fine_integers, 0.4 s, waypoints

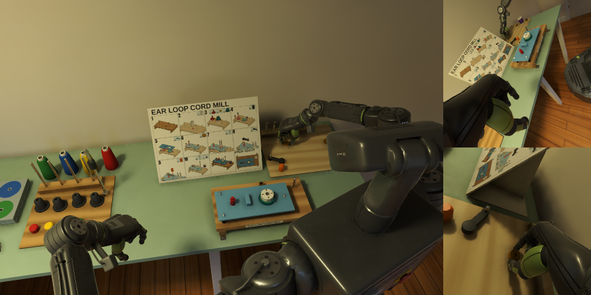R 610 -297 783, 0 1 -100, 72 70 1, 9, tips 15 29 124, 15 62 126, 7 44 67, -10 40 59, -21 39 54. L 331 432 996, -1 -1 -100, -40 92 0, 25, tips 15 -19 125, 15 -74 125, 7 -44 74, -10 -41 66, -21 -39 60. Base. Camera -144 405 1770, 63 -32 -71, -48 -88 -3
61044,-29686,78329,-12164,-28889,-147,853,1528,2937,12420,1529,6178,12575,661,4402,6711,-954,4023,5937,-2079,3935,5381,33146,43200,99619,6436,-30643,69,2515,1512,-1888,12455,1523,-7407,12518,659,-4399,7423,-1005,-4050,6588,-2112,-3923,5979,0,0,0

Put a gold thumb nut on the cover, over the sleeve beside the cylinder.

57150,-26394,81329,-5432,-30924,-104,0,1715,4662,11877,1857,4425,11988,664,4453,6387,-1003,4159,5669,-2060,3928,5320,33159,43205,99560,6460,-30611,81,2466,1545,-1933,12423,1522,-7413,12515,656,-4399,7432,-1012,-4043,6509,-2165,-3912,5938,23,11,4
